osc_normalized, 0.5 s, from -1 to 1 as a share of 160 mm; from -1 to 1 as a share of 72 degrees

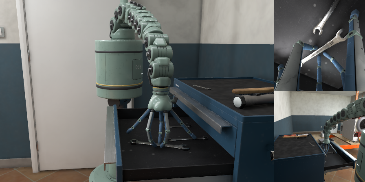R 463 -442 13, 1 -5 -100, 28 -96 5, 29, tips 0 -21 191, 135 -44 168, 12 17 191, -12 17 191, -135 -44 168. Camera 792 -1235 400, -46 86 -20, 88 47 0

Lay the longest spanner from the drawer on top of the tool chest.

[0.000, 0.000, -0.003, 0.000, 0.000, 0.000, 0.79, 0.000, 0.023, 0.000, 0.000, 0.000, 0.000, -0.016, -0.026, 0.003, 0.012, -0.022, -0.001, 0.000, 0.000, 0.000]
